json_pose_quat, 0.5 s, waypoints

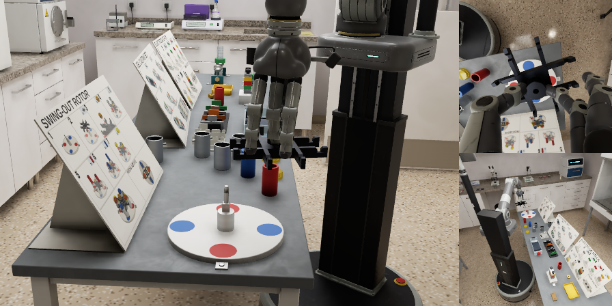R 761 157 241, 0 0 -100, 93 36 0, 30, tips 0 -27 175, 30 95 176, 0 26 177, -30 95 176. Base. Camera 1546 628 519, -75 -56 -34, -60 80 2
{"arm": {"position": [0.761, 0.157, 0.241], "rotation": [0.001, -0.564, -0.826, 0.001], "gripper": 0.030, "thumb": [0.000, -0.027, 0.175], "index": [0.030, 0.095, 0.176], "middle": [0.000, 0.026, 0.177], "ring": [-0.030, 0.095, 0.176]}, "base": [0.000, 0.000, 0.000]}

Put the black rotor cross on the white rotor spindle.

{"arm": {"position": [0.787, 0.059, 0.165], "rotation": [0.001, -0.617, -0.787, 0.001], "gripper": 0.015, "thumb": [0.000, 0.002, 0.162], "middle": [0.000, -0.018, 0.154], "ring": [-0.030, 0.094, 0.176]}}
